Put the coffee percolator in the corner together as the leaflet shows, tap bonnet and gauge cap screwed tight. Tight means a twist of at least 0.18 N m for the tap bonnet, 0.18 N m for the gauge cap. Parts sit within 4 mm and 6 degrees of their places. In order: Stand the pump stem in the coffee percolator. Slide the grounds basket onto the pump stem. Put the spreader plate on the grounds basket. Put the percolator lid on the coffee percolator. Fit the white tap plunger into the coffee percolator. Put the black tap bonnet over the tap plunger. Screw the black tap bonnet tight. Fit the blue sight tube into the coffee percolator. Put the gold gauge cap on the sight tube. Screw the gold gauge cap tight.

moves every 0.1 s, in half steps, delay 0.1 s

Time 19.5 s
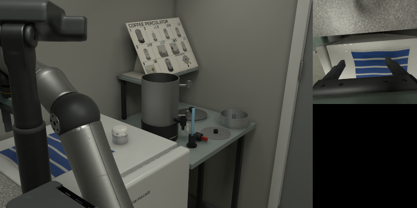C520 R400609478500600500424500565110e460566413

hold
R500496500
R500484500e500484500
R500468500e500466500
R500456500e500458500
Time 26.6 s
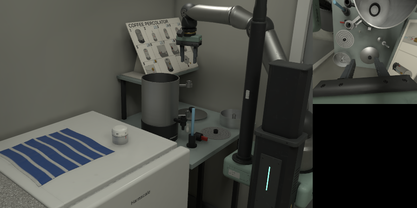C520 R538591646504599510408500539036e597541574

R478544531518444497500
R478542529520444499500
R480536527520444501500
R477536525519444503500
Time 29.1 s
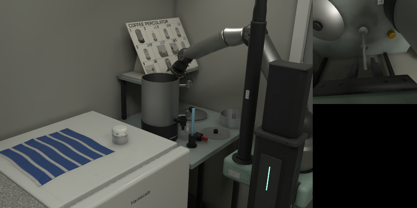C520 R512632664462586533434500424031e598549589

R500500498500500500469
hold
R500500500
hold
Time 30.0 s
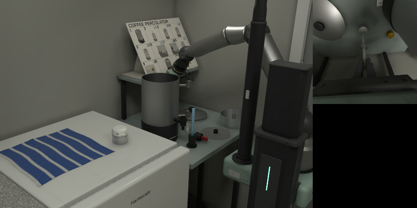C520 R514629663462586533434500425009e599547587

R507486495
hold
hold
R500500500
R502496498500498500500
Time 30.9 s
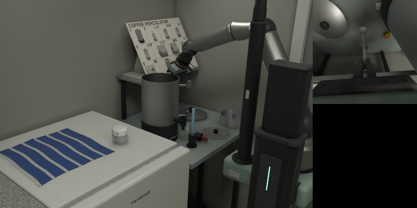C520 R517620659460586531438500421009e605542583

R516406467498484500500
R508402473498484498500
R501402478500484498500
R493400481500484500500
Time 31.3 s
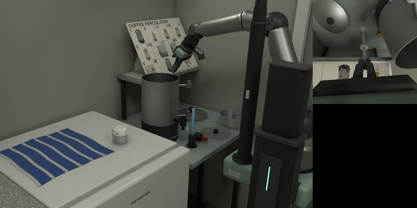C520 R521600652458587526448500415009e612537577

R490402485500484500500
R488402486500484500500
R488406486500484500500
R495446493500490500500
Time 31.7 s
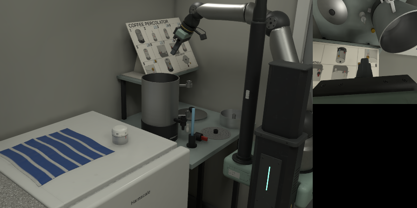C520 R519577648455587520459500409000e612537576

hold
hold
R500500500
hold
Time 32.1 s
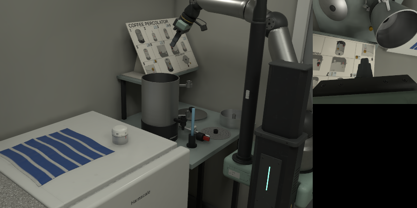C520 R518570647454587518463500407000e611537577

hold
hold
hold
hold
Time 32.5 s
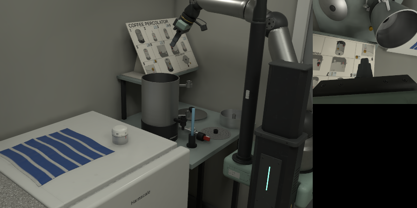C520 R518570647454587518463500407000e611537577

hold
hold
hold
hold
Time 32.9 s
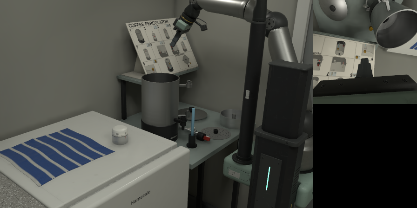C520 R518570647454587518463500407000e611537577

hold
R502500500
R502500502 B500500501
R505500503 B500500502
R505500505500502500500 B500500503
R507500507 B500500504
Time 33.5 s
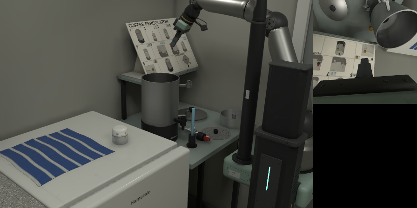C520 R519570647454587518463500407000e611537577

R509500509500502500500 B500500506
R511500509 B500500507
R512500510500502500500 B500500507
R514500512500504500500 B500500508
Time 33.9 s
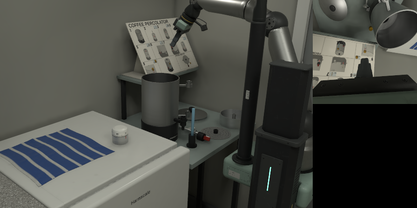C520 R518570647454587518463500407000e611537577

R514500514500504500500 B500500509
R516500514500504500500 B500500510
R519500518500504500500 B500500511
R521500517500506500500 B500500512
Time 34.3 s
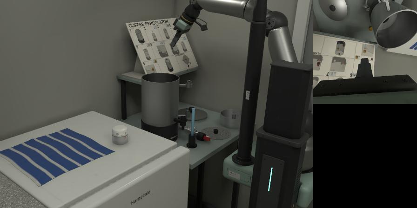C520 R519570647454587518463500407000e611537577

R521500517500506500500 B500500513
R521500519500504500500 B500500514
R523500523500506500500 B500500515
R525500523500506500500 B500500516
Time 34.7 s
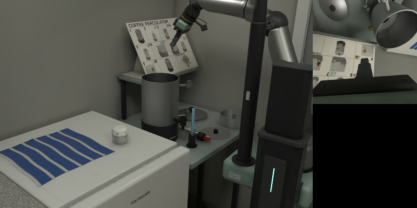C520 R518570647454587518463500407000e611537576

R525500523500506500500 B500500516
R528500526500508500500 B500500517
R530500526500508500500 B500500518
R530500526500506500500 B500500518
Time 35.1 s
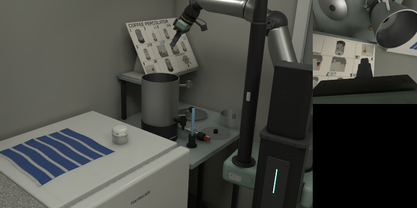C520 R518570647454587518463500407000e611536576

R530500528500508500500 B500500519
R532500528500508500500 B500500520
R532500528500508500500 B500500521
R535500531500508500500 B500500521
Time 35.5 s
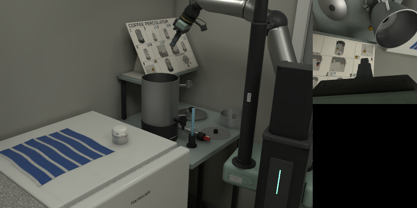C520 R518570647454587518463500407000e610536575

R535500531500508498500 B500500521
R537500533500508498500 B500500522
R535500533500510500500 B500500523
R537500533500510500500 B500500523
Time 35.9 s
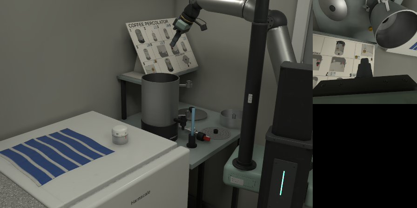C520 R518570647454587518464500407000e610536575

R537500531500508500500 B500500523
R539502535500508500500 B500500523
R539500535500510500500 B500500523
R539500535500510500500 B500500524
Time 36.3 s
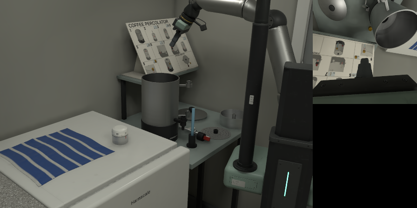C520 R518570647454587518464500407000e609535575

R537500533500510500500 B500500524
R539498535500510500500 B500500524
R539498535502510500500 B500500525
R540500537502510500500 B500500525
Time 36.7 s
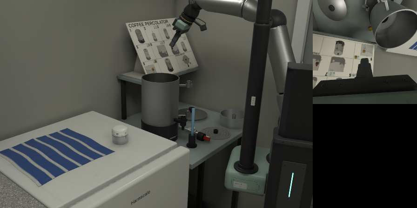C520 R518570646454587518464500407000e609535574

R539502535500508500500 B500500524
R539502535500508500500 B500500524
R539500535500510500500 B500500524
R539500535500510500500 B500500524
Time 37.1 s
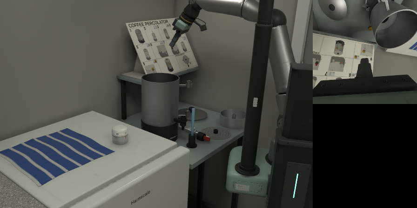C520 R518570646454587518464500407000e608534573

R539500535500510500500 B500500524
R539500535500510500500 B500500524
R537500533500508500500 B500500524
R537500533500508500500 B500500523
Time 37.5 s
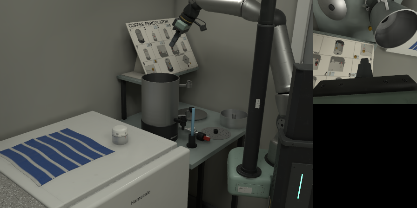C520 R517570646454587518464500407000e607534572

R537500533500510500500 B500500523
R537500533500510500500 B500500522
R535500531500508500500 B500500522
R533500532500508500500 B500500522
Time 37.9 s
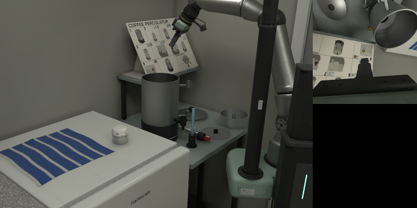C520 R517570646454587518464500407000e607534571

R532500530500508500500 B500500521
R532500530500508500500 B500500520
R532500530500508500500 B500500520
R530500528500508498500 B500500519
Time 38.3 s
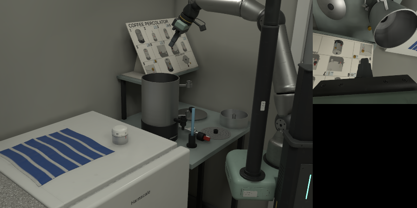C520 R517570646453587518465500406000e606533571

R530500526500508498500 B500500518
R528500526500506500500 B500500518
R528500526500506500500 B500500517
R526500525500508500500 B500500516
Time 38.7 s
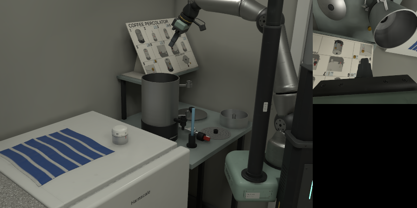C520 R517570645454587517465500406000e605533570

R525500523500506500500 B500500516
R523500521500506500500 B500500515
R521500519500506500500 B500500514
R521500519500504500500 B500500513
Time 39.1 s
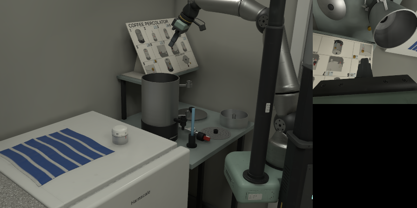C520 R516570645454587518465500406000e605533570

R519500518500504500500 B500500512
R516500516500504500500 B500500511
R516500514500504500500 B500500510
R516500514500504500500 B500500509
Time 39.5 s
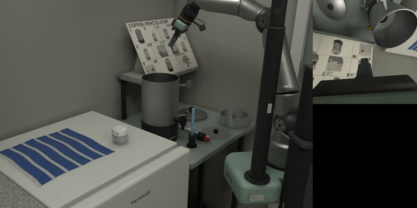C520 R516570645454587517465500406000e604533570

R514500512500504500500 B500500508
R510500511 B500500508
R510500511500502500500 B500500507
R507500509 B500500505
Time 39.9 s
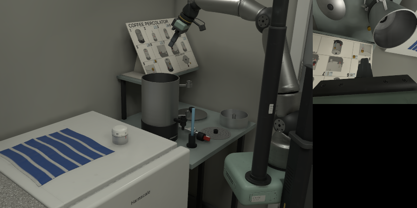C520 R516570645454587517465500406000e604533569

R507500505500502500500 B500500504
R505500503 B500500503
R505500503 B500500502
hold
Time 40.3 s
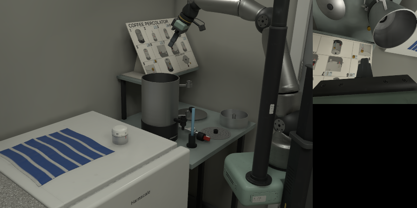C520 R516570645454587517465500406000e604533569

hold
hold
R515524492500502498525
R532550485499506494500
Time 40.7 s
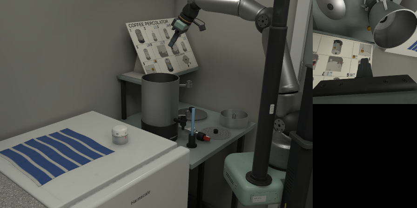C520 R516571645454587517465500406000e604533569

R544566480499506494500
R549578475497506494500
R555582474497506492500
R557580474499508490500
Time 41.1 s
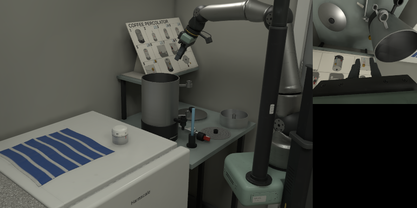C520 R527587640459589518461500408025e609530562

R559580472499508490500
R558578470497508490500
R557578472497508490500
R554582470497510490500
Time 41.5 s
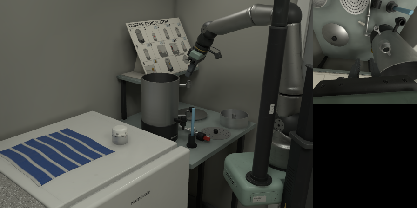C520 R539605633466592519455502411025e614528555

R548584469494510489500
R540588470494510489500
R532592471496510488500
R526592470497510490500
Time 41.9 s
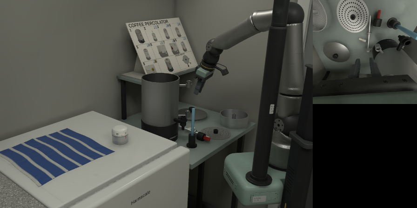C520 R550624627475595518449503414025e615527553

R516594469495510491500
R510594470495510491500
R502594471495510491500
R498592474495510491500
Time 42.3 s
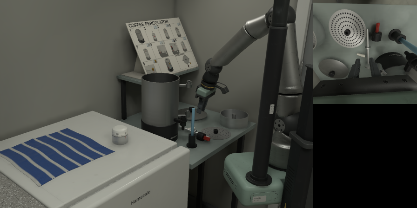C520 R553645620483597516442504418025e611529559

R497576480497508492500
R498556488497506494500
R499528496
R498508500500500498500
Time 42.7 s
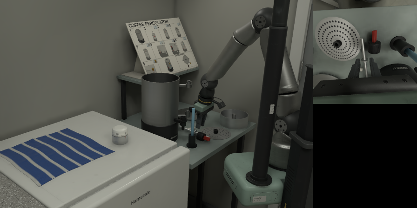C520 R552660616489598514438504422025e601533568

hold
hold
R499516504500498502500
R497534508500496502500
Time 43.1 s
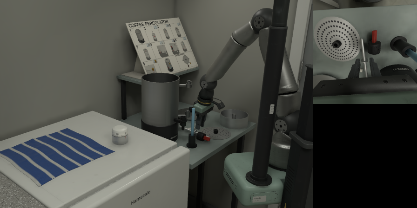C520 R552661617490598514438505421025e600534569

R497536508500496500500
R499530506
R499528504
R496522503
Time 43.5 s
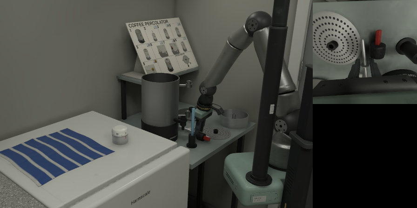C520 R552669618489598514440505420025e596537574

R498512500
hold
hold
R500500500500500500475
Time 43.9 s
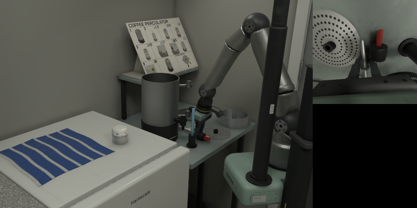C520 R551671618489598514440505420025e594538576

hold
hold
hold
R500496500
R504478499
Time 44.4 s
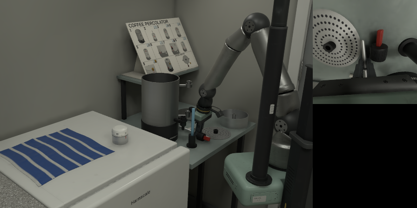C520 R551671618489598514440505420009e594538576

R506458501
R508452501
R506458501
R504476499
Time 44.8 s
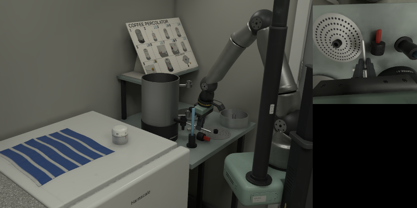C520 R553663619489598514440505420009e599535572

hold
hold
R508486515493512491500
R516472530483528482500
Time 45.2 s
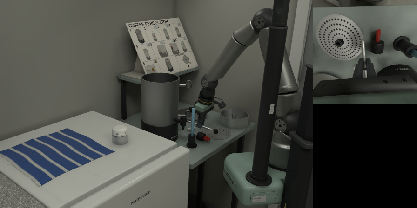C520 R553661619490599513439505421009e601534570

R520462540475538477500
R521456546470544476500
R512458541468546476500
R500466530465546479500
